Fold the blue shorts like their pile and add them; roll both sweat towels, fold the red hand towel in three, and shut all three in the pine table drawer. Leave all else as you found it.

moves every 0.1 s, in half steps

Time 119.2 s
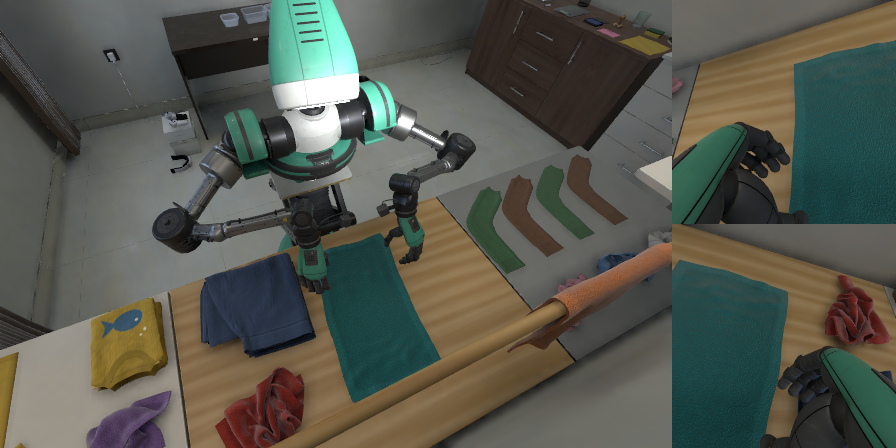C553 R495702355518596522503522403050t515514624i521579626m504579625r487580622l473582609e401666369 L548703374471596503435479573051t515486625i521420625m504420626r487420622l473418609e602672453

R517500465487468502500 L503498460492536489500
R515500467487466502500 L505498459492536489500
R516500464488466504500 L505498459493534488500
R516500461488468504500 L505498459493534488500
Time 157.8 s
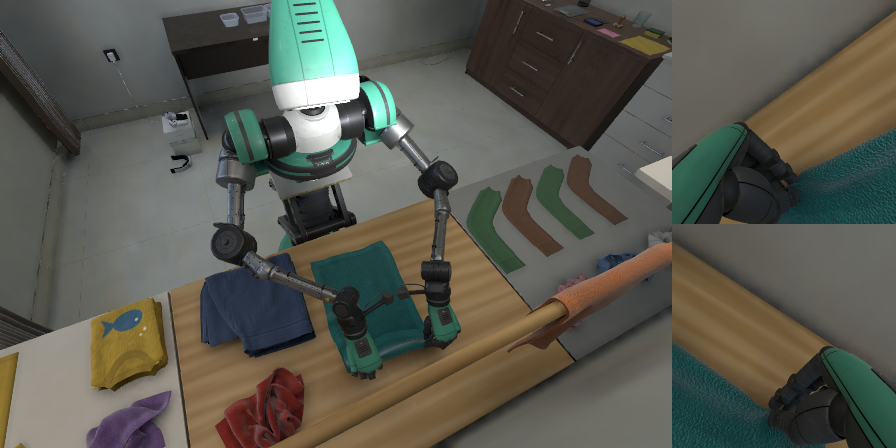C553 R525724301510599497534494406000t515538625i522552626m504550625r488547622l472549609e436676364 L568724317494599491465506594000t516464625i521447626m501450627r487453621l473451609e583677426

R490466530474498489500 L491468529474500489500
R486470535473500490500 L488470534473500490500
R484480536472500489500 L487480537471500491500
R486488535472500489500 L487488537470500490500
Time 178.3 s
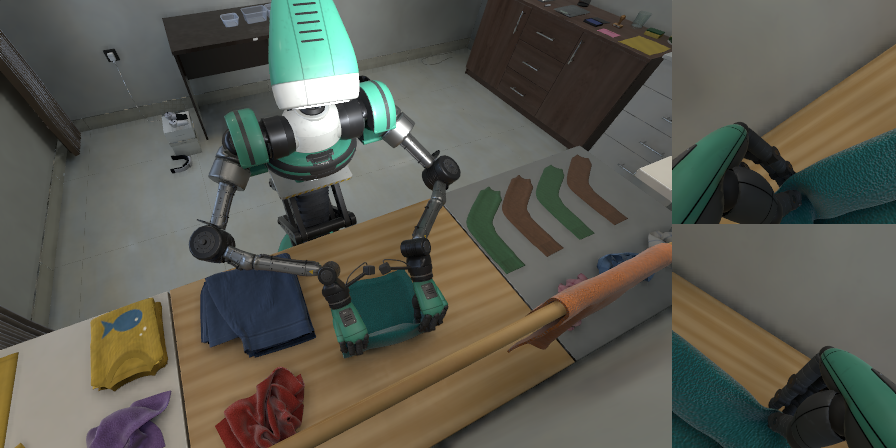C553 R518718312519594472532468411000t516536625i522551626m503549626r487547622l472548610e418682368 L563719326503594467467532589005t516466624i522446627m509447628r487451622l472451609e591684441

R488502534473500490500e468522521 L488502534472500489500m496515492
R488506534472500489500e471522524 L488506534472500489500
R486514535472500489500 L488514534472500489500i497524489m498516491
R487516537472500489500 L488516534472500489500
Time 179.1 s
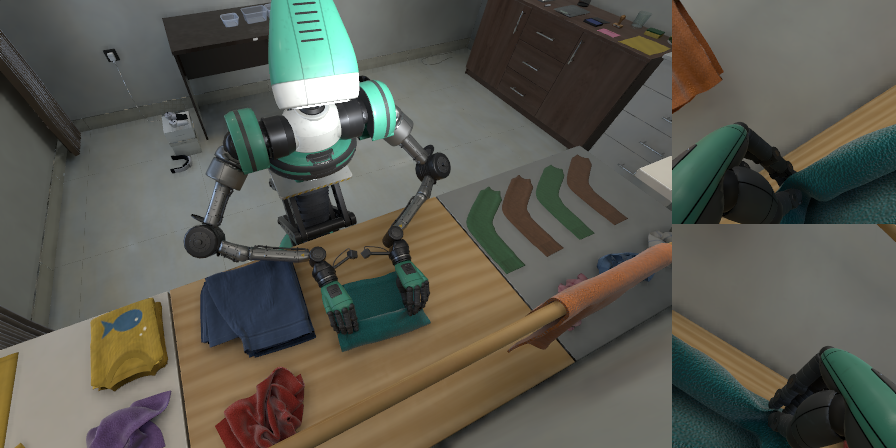C553 R514723325531574440525433431000t516536625i522551626m503549626r487547622l472548610e408692379 L557724340515574434475567569004t518465624i522445627m509446628r487451623l472451609e590696460

R491520522489500496500 L493518520489500496500
R493514515493500498500 L495514516493500498500
R496508508 L497508510t502464482
L500504503
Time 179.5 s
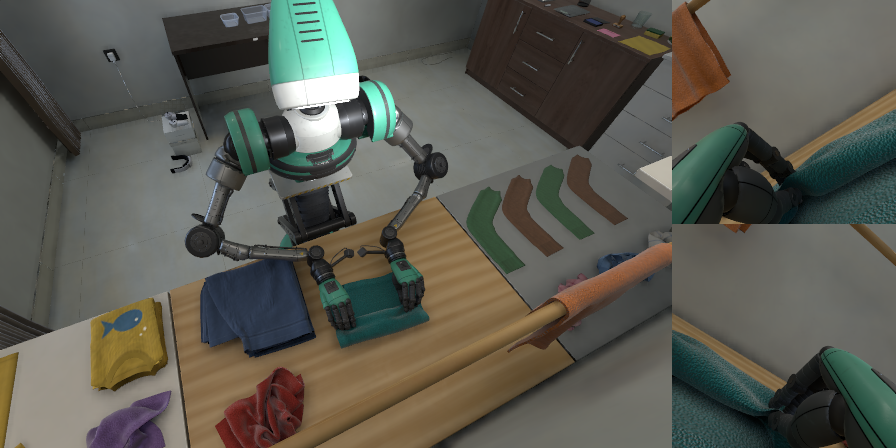C553 R512726329533570436524428434000t516537625i522551626m503549626r487547622l472548610e406695381 L556727343516569430476572565004t518465625i522445627m509446628r487450623l472451609e589698463

hold
R500500500500500500500
Ri496478489l500501500 Lt502465483i497522491m496514493
R502500503t502524490i498488495m501498497r499507501l499506501 L505500504502500499500t500476490i498514494m495508494r500495500l498494501
R506500508504500502500t500499499i499508500m501510499r499520502l498519501 L509498508504500502500t498500498i500493499m495492497r500486501l498481502
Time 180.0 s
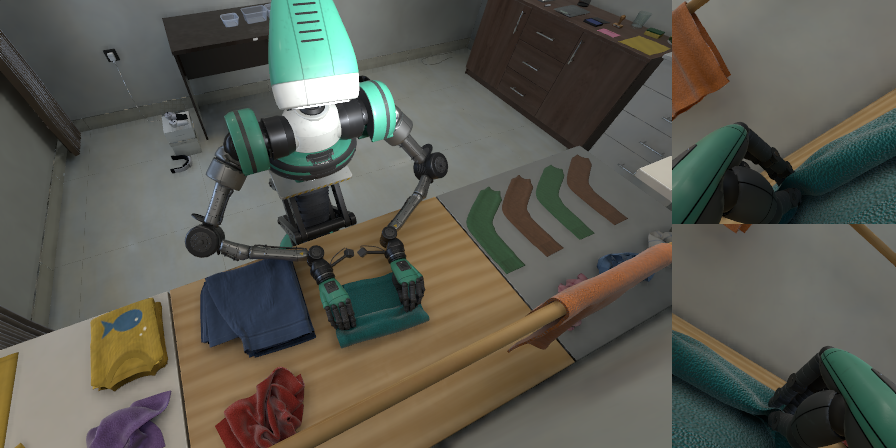C553 R512726329533570436524428434000t516537624i522552626m503550626r487548622l472550610e407695382 L556727343516570430476571566005t517465624i521445627m507445628r487450623l472450609e590698464

R504498509511500504500t499481501i499522500m501522501r499529501l500526500 L506496511510500503500t498517500i500482499m498480499r500477501l499475500
R500494510515500507500t499477500i499522499m501524499r500521500l501520499e499488488 L499496513516500505500t498521500i499480498m500480497r501476500l501480499
R496492511520500507500r501508498e496482488 L497492512520500507500t499520500i498483498m500485498r501485498
R496490511524500509500t500492499i499508499m500508499r501504498l501506499e496482488 L496490511524500509500t500508500i499493499m500494499l502493499
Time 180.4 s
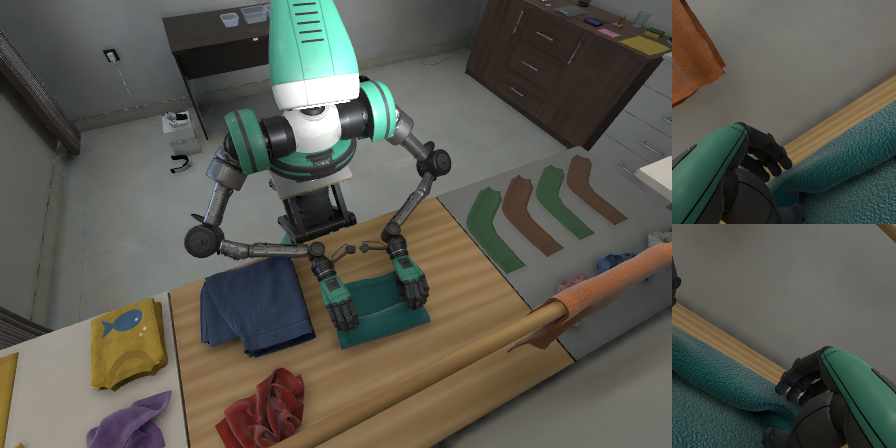C553 R513726331530577444527437427041t515518625i521574626m504574625r487574623l472574610e406693380 L557727346514577438473563573043t515482624i521425625m504425625r488424623l471425610e592695464

R497484510528500511500t500499500i500503500e499480486 L496484508528500511500t500501500i500499500m500499500r500499499
R498480504531500512500t500501500e503478480 L498482504531500512500
R501472494534500512500 L501472494533500511500t500498500m500501500
R505470486534500512500 L505470486536500511500
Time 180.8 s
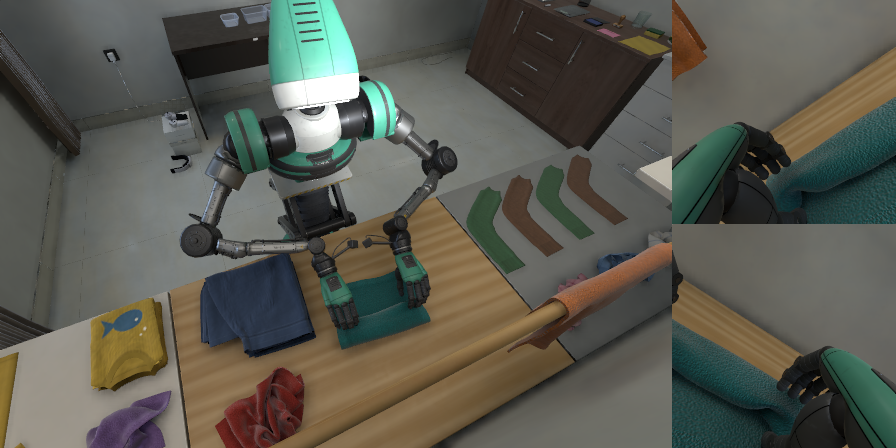C553 R512723333524588460530454417045t515517624i521577626m504577625r487577621l472578609e407688376 L556724348508588454469546583046t515484624i521423625m504423625r488423622l473421609e595690459

R507478480534500512500 L506478478535500514500
R509490476535500514500 L510490473535500514500
R510498473535500514500 L510496470535500514500
R510498473534500512500 L510498470534500512500
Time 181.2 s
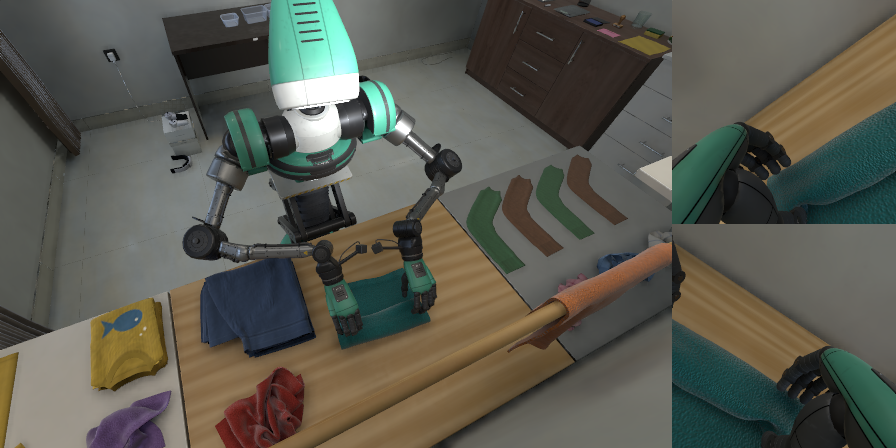C553 R513720329514598487534483407045t515517624i521577626m504577625r487577621l472578609e413684371 L558721343498598481466517592044t515483624i521424625m504424625r488423622l473421609e594685449

R510500473534500512500 L510498470534500512500
R510500473532500513500 L510500470534500512500
R510506473532500513500e546480481 L512506469532500513500
R510512470534500512500 L512514466532500513500
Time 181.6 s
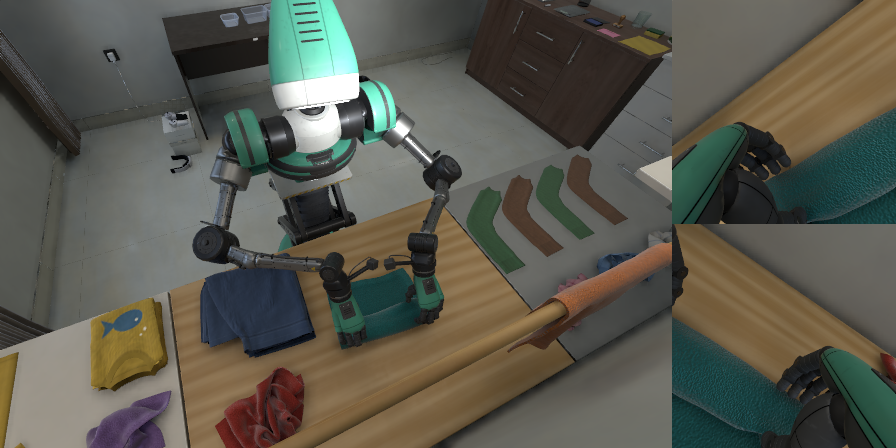C553 R515721324505599511534509406045t515517624i521577626m504577625r487577621l472578609e423681367 L560721337489599506465491593044t515483624i521424625m504424625r488423622l473421609e589681436

R510518470534500512500 L512518466534500512500
R510522473530500510500 L510520470530500510500
R505514484518500507500 L507514482518500507500
hold
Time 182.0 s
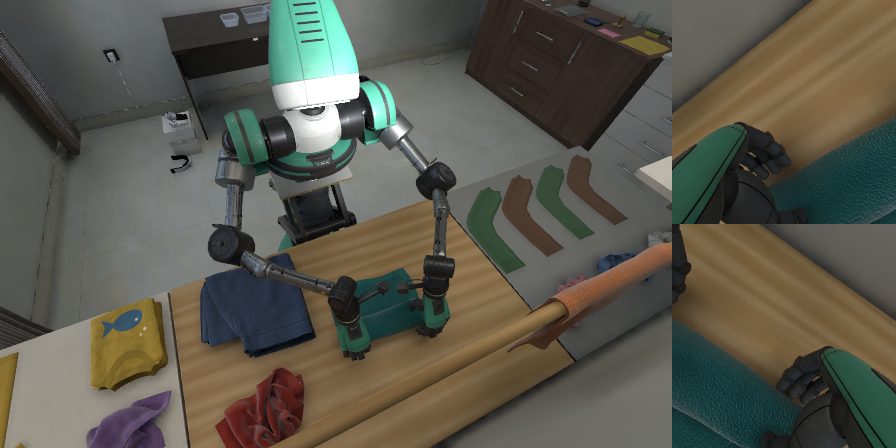C553 R517724320498595532533531411045t515517624i521577626m504577625r487577621l472578609e433678365 L562725332481595526467469589044t515483624i521424625m504424625r488423622l473421609e581678425

hold
L500498500
hold
hold
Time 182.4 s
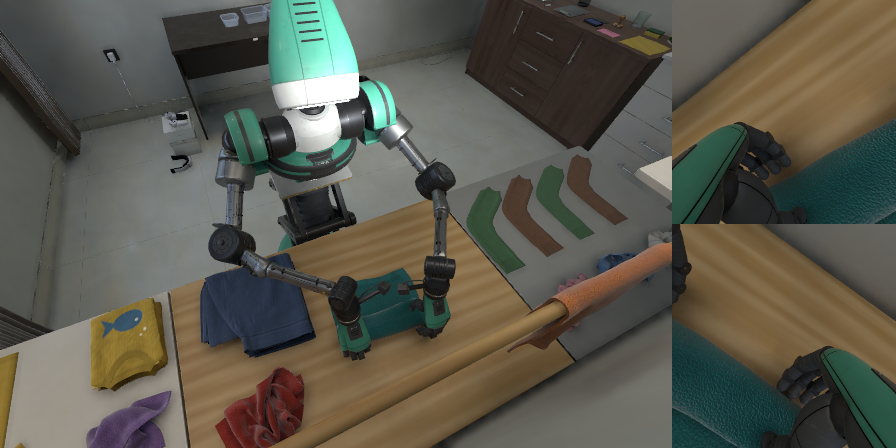C553 R517724320497595532533531411045t515517624i521577626m504577625r487577621l472578609e434678365 L562725332481595526467469589044t515483624i521424625m504424625r488423622l473421609e581678425

hold
R500500500
R502504499500502500500t500499500i500501500m500501500r500501500l500502500 L500502503503502500500t500501500i500499500m500499500r500499500l500499500
R503512498503504500500 L502512503503504500500
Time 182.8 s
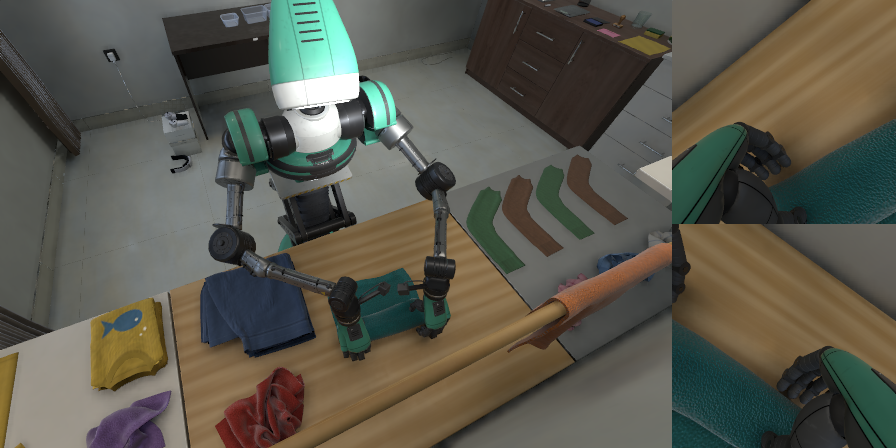C553 R517725320498595532532531411045t515517624i521577626m504577625r487577621l472579609e434678365 L562725332481595527468469589044t515483624i521423625m504424625r488423622l473421609e581678425

R505518496506506501500 L502518503504506502500
R506520495504508502500 L504522505504506502500
R505516496504506502500 L501516504503506500500
Le502494499
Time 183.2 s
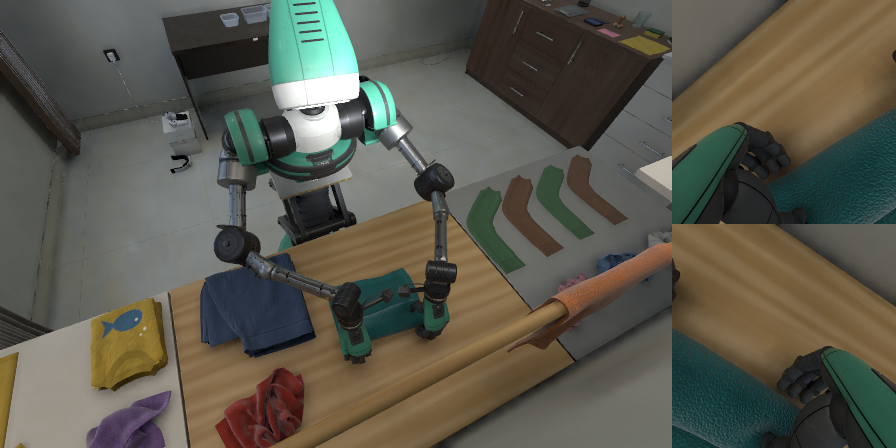C553 R518728319498594535528534410046t515516624i521577626m504577625r487578621l472580609e437679365 L563729333482594530472466590046t515484624i521423625m504423625r488422622l473420609e580679424

hold
hold
L500500500
Rt500505500i500494500m500495500r500495500l500495500 Lt500495500i500505500m500505500r500505500l500505500
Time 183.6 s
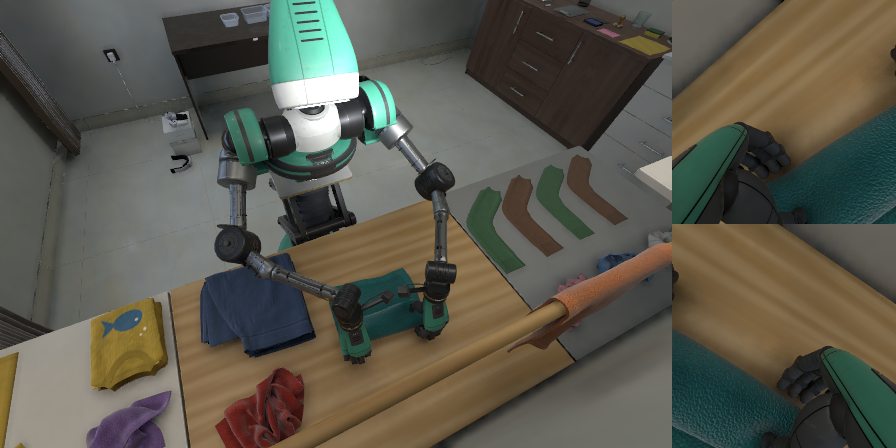C553 R518729319498593536528535410046t515516624i521577626m504577625r487578621l472580609e437679365 L562729333482594530472466590046t515484624i521423625m504423625r488422622l473420609e580678424

hold
R500500500t500505500i500494500m500495500l500495500 L500500500i500505500r500505500l500505500
Rt500504500i500494500m500495500r500495500l500495500 Lt499496500i500505500m500505500r500505500l500505500
Rt500504500i500494500m500495500l500495500 Li500504500r500505500l500505500
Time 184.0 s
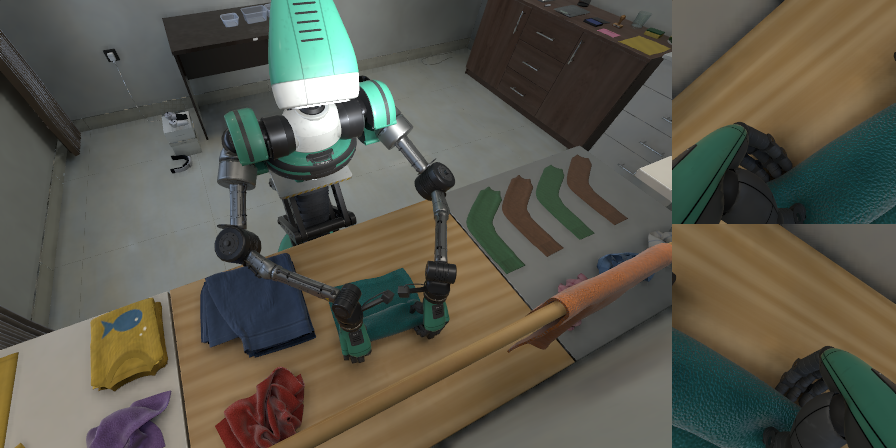C553 R518729319498593536528535410035t515521624i521570626m504572625r487572621l472574609e437679365 L563729333482594530472466590036t515480624i521429625m504428625r488428622l473426609e580678424

Rt500504500i500494500m500495500r500496500l501495500 Lt500496500i500504500m500505500r500505500l500505500
Rt500504500i500494500m500495500r500496500l501495500 Lt500496500i500505500m500505500r500506500l500505500
Rt500504500i500494500m500495500r500496500l500495500 Lt500495500m500505500r500506500l500505500
Rt500505500i500493500m500495500r500496500l500495500 Lt500495500i500505500m500505500r500506500l500505500
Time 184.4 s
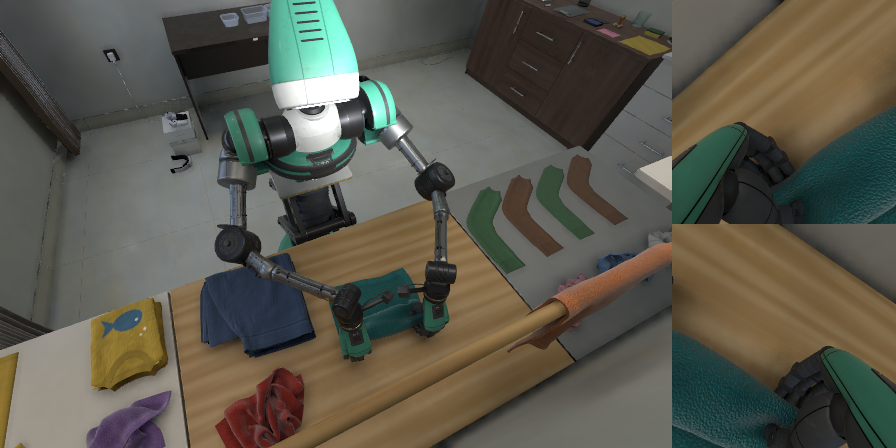C553 R518729319498593536528535410024t515525625i521563626m504565625r487566621l472567609e437679365 L563729333482594530472466590026t515476625i521435625m504435625r488436622l473433609e580678424

Rt500505500i500493499m500495500r500496500l500495500 Lt500495500i500505500m500505500r500506500l500505500
Rt500506500i500492499m500495500r500496500l500495500 Lt500495500i500505500m500505500r500506500l500505500
Rt500506500i500492499m500495500r500496500l500495500 Lt500494500i500505500m500505500r500506500l500505500
Rt500507500m500495500r500496500l500495500 Lt500494500i500505500m500505500r500506500l500505500
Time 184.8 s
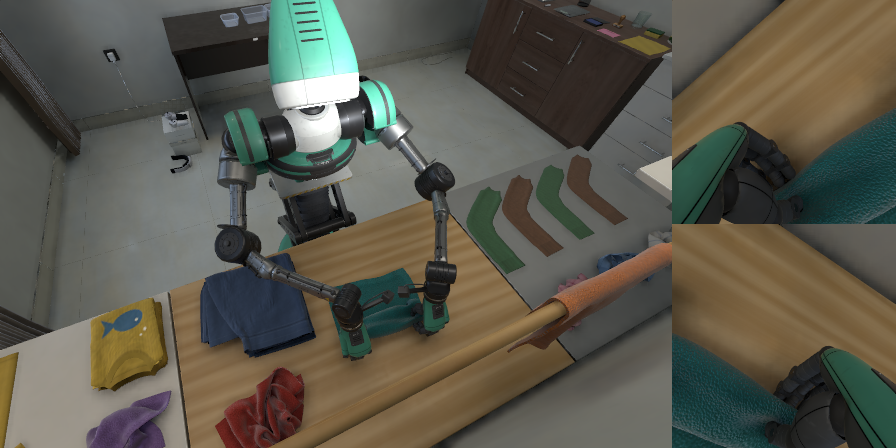C553 R518729319498593536528535410016t515527625i522558626m504559626r487562621l472561609e437679365 L563729333482594530472466590016t516471625i521440626m504441625r488443622l473439609e580678424

Rt500503499i499492499m500494500r500495500l500495500 Lt499494500i500506500m500505500r500506500l500505500
Ri499497499m500494500r500495500l500495500 Lt499493500i500506500m500506500r500506499l500505500
Rm500493500r500495500l500495500 Lt499492499i500507499m500506499r500506499l500505500
Rm500493499r500495500l500495500 Lt500496499i500508499m500507499r500506500l500505500
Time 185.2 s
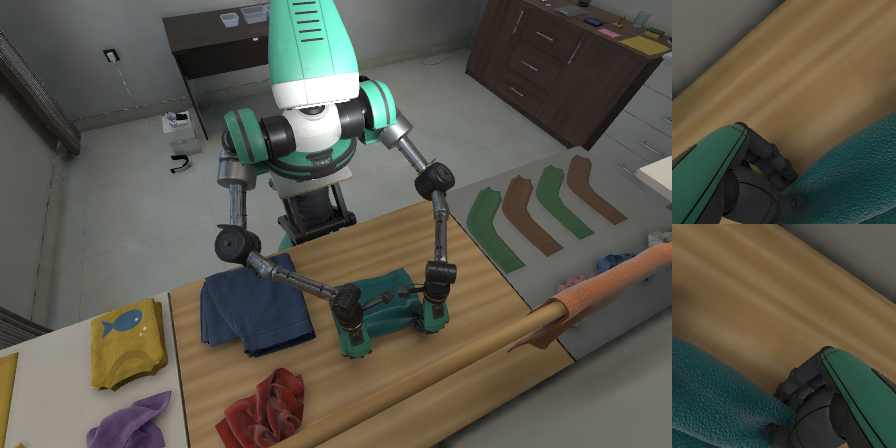C553 R518729319498593536528535410015t515525625i521556626m503554627r487556622l472554609e437679365 L562729333482594530472466590010t515469626i521444626m504445626r487450622l473446609e580678424

Rm501492499r500495500l500495500 Li500508499m500507499r500504500l500505500
Rt501511498i500494498m501496498r500493500l501495500 Li500509498m500507499l500505500
Rt502525493i499487495m501493496r500493500 Lt500491498i499505498m500502498
Rt503538486i499481492m501490494 Lt501477494i499510497m500505497
